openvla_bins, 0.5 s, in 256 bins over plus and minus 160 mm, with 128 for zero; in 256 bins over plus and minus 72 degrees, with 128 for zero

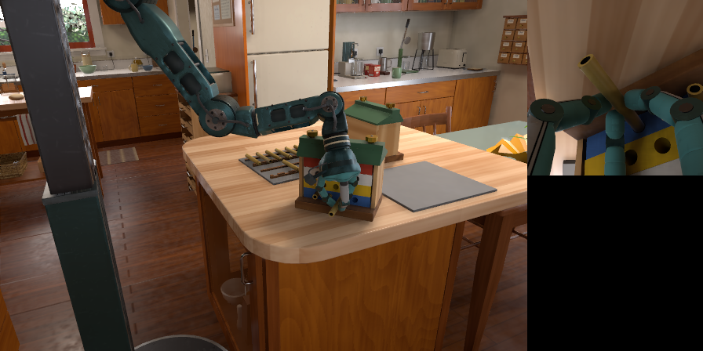R 193 70 950, 13 82 55, -9 -55 83, 11, tips 0 -12 150, 16 9 151, -9 5 150. Base. Camera 1377, -3 -93 -37

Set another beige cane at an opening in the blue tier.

128 128 128 128 128 128 18 127 123 130 142 137 137 122 126 129 128 128 128
